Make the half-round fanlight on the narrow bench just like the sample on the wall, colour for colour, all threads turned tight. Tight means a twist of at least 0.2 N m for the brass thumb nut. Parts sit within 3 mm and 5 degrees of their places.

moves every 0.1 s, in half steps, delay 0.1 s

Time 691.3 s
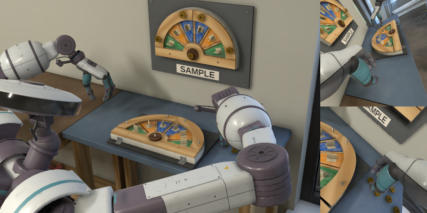C529 R548724582502600501528498596032t522532654i533584655m509584654e550657441 L426704643501600500401501511032t522468654i534416655m509416655e300675605

L496516506502500502500
hold
hold
L500500498
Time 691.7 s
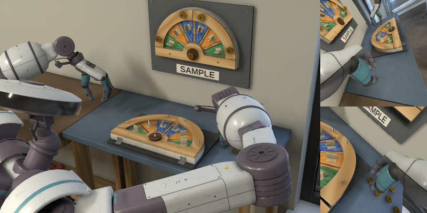C529 R549724582502600501528498596032t522532654i533584655m509584654e550657441 L424706645500600501401500511032t522468654i534416655m509416655e299675604

hold
hold
hold
R500512498500502500500
R500522498
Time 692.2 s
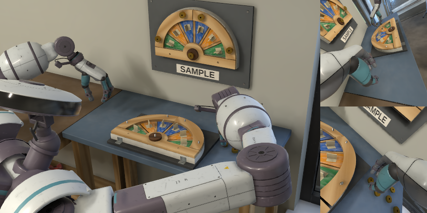C529 R548724582502600501528498596032t522532654i533584655m509584654e550657441 L424706644500600501401500511032t522468654i534416655m509416655e299675604

R500526498
R500520500
R500514500
R500510502
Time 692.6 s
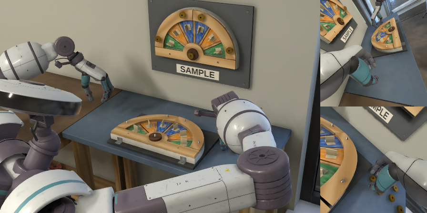C529 R548729582502600501529498596032t522532654i533584655m509584654e550659441 L424706644500600501401500511032t522468654i534416655m509416655e299675604

hold
Rt500504500i500497500m500497500
Rt500506500i500495500m500495500
Ri500495500m500495500
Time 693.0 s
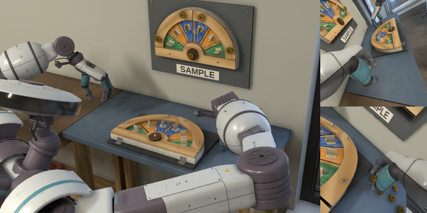C529 R548729582502600501529499596030t521532654i533583655m509583655e550660441 L424706644500600501401500511032t522468654i534416655m509416655e299675604

Rt500507499i500495500m500495500
Rt500507499i500495500m500495500
Ri500495500m500495500
Rt500502500i500499500m500499500
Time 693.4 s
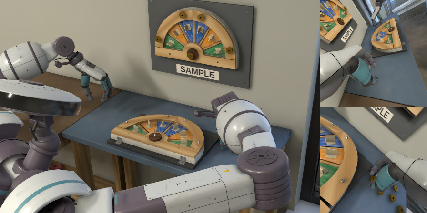C529 R548729582502600501529499596020t521537654i534577655m509577655e550660441 L424706644500600501401500511032t522468654i534416655m509416655e299675604

Rt501506498i500498499m500498498
Rt501511497i499496498m500496498
Rt501513496i499495498
Rt501512497m500495498
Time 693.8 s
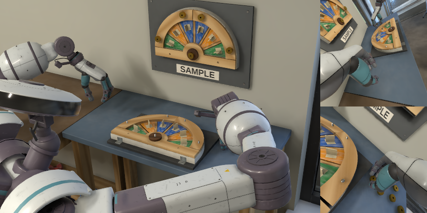C529 R548729582502600501529499596018t521538653i534576654m509576654e550660441 L424706644500600501401500511032t522468654i534416655m509416655e299675604

Ri499495499
hold
hold
R500482500
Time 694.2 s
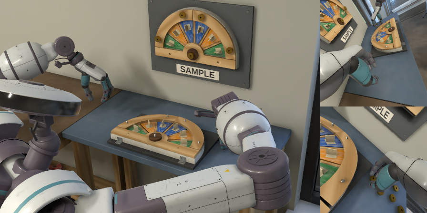C529 R548729582502600501529499596017t521539653i533576655m509576654e550660441 L424706644500600501401500511032t522468654i534416655m509416655e299675604

R496458500500496500500e498480496
R478432502500486500500e496470498
R454424501500476500500e496470496
R426436503500460500500e496482502
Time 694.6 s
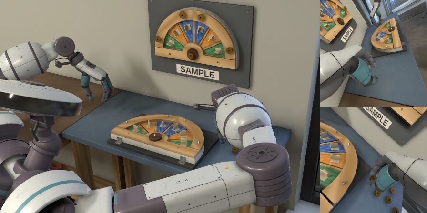C529 R546720582501600501523499597017t521539653i533576655m509576654e550657441 L424706644500600501401500511032t522468654i534416655m509416655e299675604

R406460503500446500500e497504510 Le502498498
R393472506500436502500e499514520
R390490502498434502500e500530528
R389484506500434502500e497528536
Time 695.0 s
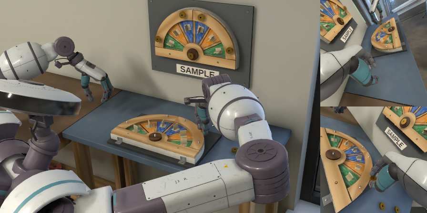C529 R526711583501600501485499599017t521539653i533576655m509576654e549656442 L424706644500600501401500511032t522468654i534416655m509416655e299675604

R389488504500436502500e495532544
R387484504500436502500e490526553
R390486502498436502500e485524565 L500500500
R396490502498438502500e483526567
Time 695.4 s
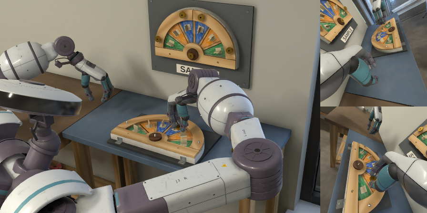C529 R504708583501600502443499582017t521539653i533576655m509576654e548660451 L424706644500600501401500511032t522468654i534416655m509416655e299675604

R407496505498444502500e481526567
R425508505498456500500e482522557
R446522502498468500500e487524539
R470526500500482502500e492520524
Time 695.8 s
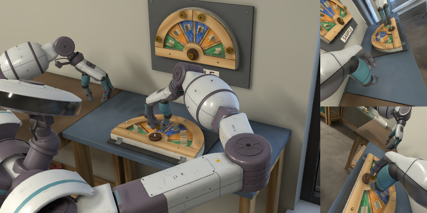C529 R486708584500600501418500557017t521539653i533576655m509576654e545665464 L424706644500600501401500511032t522468654i534416655m509416655e299675604

R488524499e497516510
R500512500e500508502
R500506500e500506502
hold
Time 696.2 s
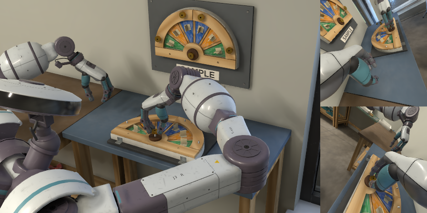C529 R484712584499600501415499553017t521539653i533576655m509576654e544668466 L424706644500600501401500511032t522468654i534416655m509416655e299675604

hold
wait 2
R500502500498500500500
R500504500
R500504500
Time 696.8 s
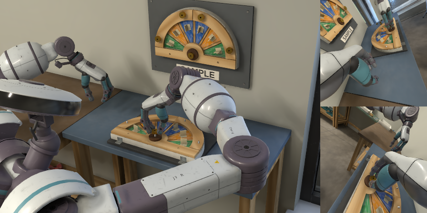C529 R484712584499600501415499553017t521539653i533576655m509576654e544668467 L424706644500600501401500511032t522468654i534416655m509416655e299675604

R500504500
R500504500
R500508500
R500510500
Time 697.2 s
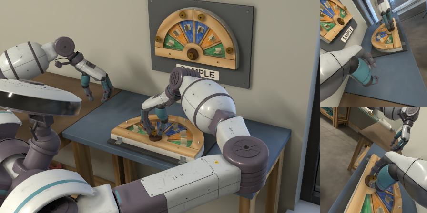C529 R484713584499600500415499553017t521539653i533576655m509576654e544669467 L424706644500600501401500511032t522468654i534416655m509416655e299675604

R502510500
R500506500
R500500500
hold
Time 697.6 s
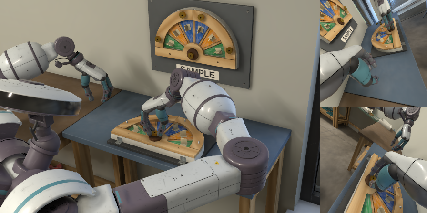C529 R484714584499600500415499553017t521539653i533576655m509576654e544670467 L424706644500600501401500511032t522468654i534416655m509416655e299675604

hold
hold
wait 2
R500502500500520500500
R500504500500538500500
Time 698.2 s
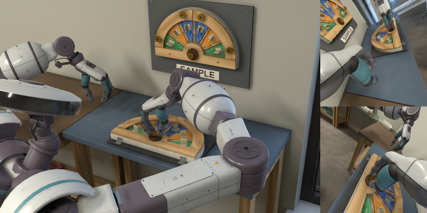C529 R484714584499600500415499553017t521539653i533576655m509576654e544670467 L424706644500600501401500511032t522468654i534416655m509416655e299675604

R498504498500550500500e513466459
R498504500500554502500i499494498
R498504500502558502500e507448464
R496506500502554500500t501508498i499496499m500496499
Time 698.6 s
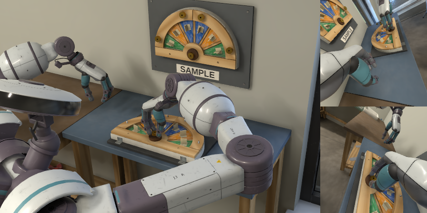C529 R483714584499600500436499577017t521539653i533576655m509576654e545663461 L424706644500600501401500511032t522468654i534416655m509416655e299675604

R498504500502534500500t500503499i500499500m500499500
R498504502500514500500t501500500i500501500m500501500
Rt501500500
Rt501500500i500502500m500501500
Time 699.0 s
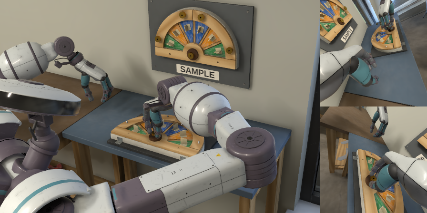C529 R483714584499600501457499590019t520537653i534576655m509577654e546656457 L424706644500600501401500511032t522468654i534416655m509416655e299675604

Rt500499500i500502500m500501500
Rt500498500i500503500m500503500
R500500500
R498500500
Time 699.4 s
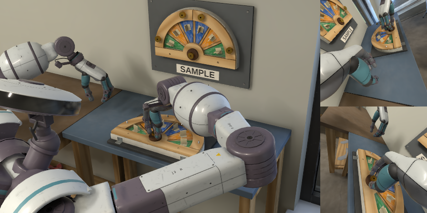C529 R483715584499600501457499590023t521536653i534578654m509579654e546656457 L424706644500600501401500511032t522468654i534416655m509416655e299675604

R490500499502500500500t501500500i500501500
R478500500i500501500
R472500502e495488510
R474498500
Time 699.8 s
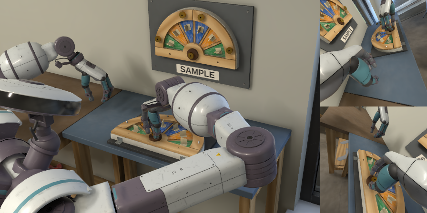C529 R481715584499600502458498591026t521534653i534580654m509580654e545656458 L424706644500600501401500511032t522468654i534416655m509416655e299675604

R491500481t500501500
R511500463
R534500472
R546500499e507510480
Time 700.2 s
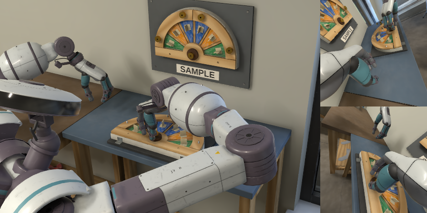C529 R478715582500600502457498590025t521535653i534581654m509580654e546655456 L424707645500600500401500511032t522468654i534416655m509416655e299676604

R557502520e502508496
R552504528m499487497e500508506
R527502538m499489497e494506524
R497502544i498491499m500498500e487498541
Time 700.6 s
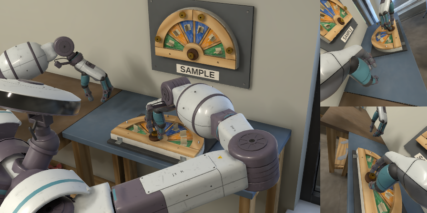C529 R487715583499600502457498590029t521535653i535588656m509581655e547657454 L424707645500600501401500511032t522468654i534416655m509416655e299675604

R468500526i499493499m500502501
R452500500i500499500
R449500480m500502500
R450500470t506504500
